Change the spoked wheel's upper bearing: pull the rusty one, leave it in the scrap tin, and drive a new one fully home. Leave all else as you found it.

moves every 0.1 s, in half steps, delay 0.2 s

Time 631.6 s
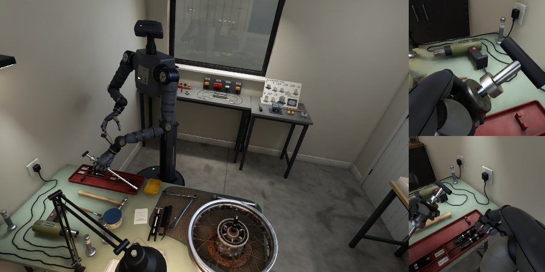C533 R363725583530577443412500452078t515500624i521593626m504593625r488594622l472595607e331696692 L357756519445583509515500599000t516459621i522450624m505456619r488452621l473437608e455707584

hold
hold
hold
hold
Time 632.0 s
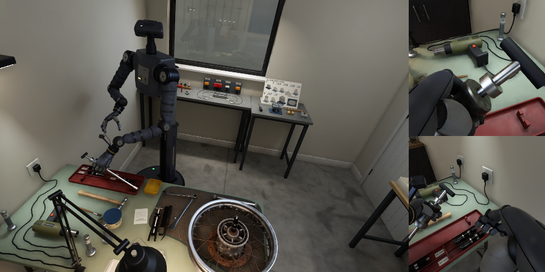C533 R363725583530577443412499452078t515500624i521593626m504593625r488594622l472595607e331696692 L356757519448585508515500599000t516459621i522450624m505456619r488452621l473437608e454706582

hold
Re497512497 Le508514499
Re494520496 Le510524499
R501496502e494524494 Le510528499
Re495526491 L503488501501500502500e510528499
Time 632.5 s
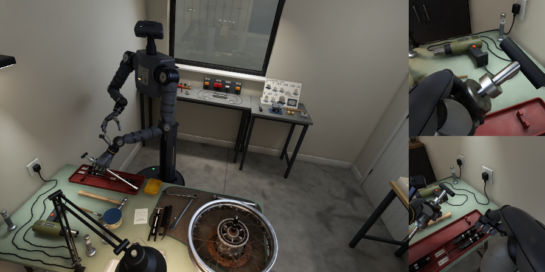C533 R363725583530576443412499452078t515500624i521593626m504593625r488594622l472595607e331697692 L356757519447585508515500599000t516459621i522450624m505456619r488452621l473437608e454707582

Re494532489 L503490501e509534497
Re494534487 L503490501501500502500e509536495
Re493536485 L503492501e509538495
Re492536484 L503492501501498502500e506538494
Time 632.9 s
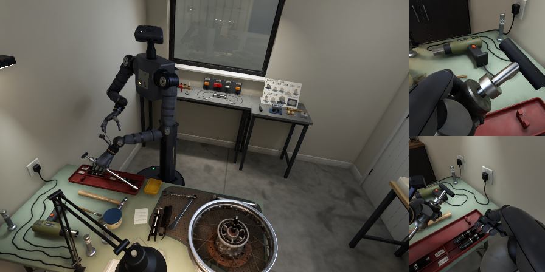C533 R363725583530577443412499452078t515500624i521593626m504593625r488594622l472595607e330703690 L356757519447584508515500599000t516459621i522450624m505456619r488452621l473437608e455714582

Re492536484 Le504538494
Re494534483 Le504536492
Re495532485 L503492501e502532493
Re496528487 Le503528495
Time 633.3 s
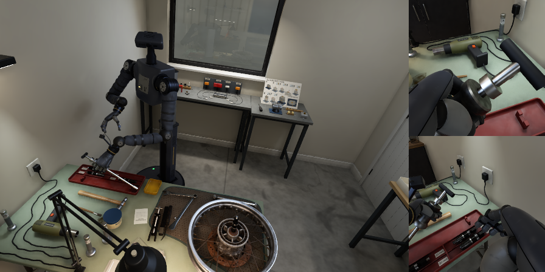C533 R363725583531576443412500452078t515500624i521593626m504593625r488594622l472595607e328711687 L356757519446584508515500599000t516459621i522450624m505456619r488452621l473437608e456722580

R503500503e496522489 Le501522496
Re497516491 Le501516497
R503500501 L503494501
R501500502
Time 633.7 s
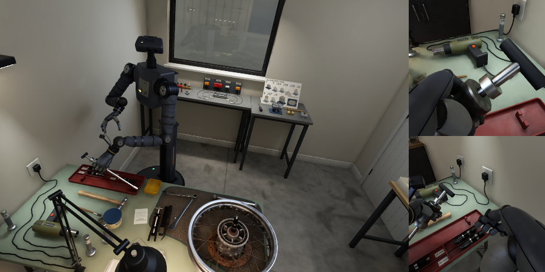C533 R363725583530577443412500452078t515500624i521593626m504593625r488594622l472595607e327717684 L356757519446584508515500599000t516459621i522450624m505456619r488452621l473437608e456729579

hold
hold
hold
L501498502500500500500
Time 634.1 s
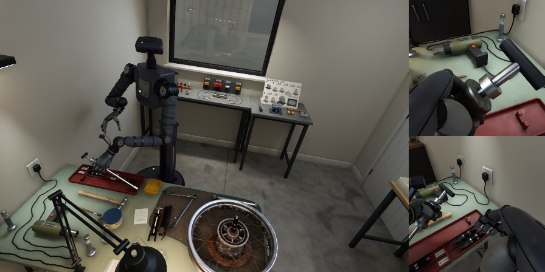C533 R363725583530577443412500452078t515500624i521593626m504593625r488594622l472595607e327718683 L356757519446584508515500599000t516459621i522450624m505456619r488452621l473437608e456730579

L495502504501500496500
L487510504501500489500
L478518505501500485500e471496482
L473526507503500482500e467490469
L472530505501498478500e461484465
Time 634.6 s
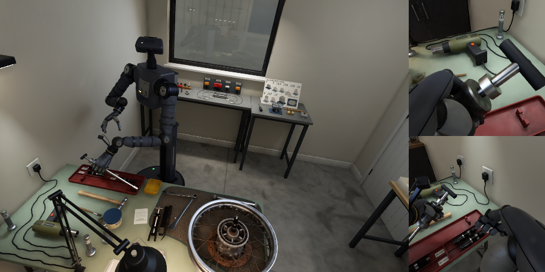C533 R363725583530577443412499452078t515500624i521593626m504593625r488594622l472595607e327718683 L354760519450586509515499599000t516459621i522450624m505456619r488452621l473437608e453729578

L473530507501498477500e457478466
L473530509501500478500e455476466
L473526509502500480500e455476471
L478526505501500478500e450480483
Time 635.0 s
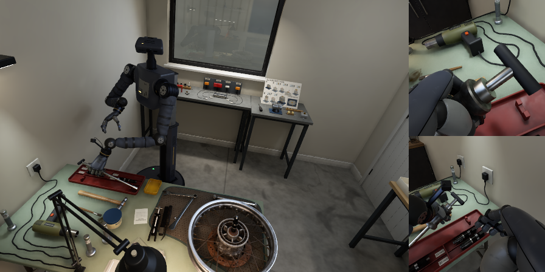C533 R363725582530577443412499452078t515500624i521593626m504593625r488594622l472595607e327719683 L349769520465593510515495599000t516459621i522450624m505456619r488452621l473437608e445726571

L482526504501500478500e449482494
L487526504502500480500
L491522505503502482500
L494518506503502484500
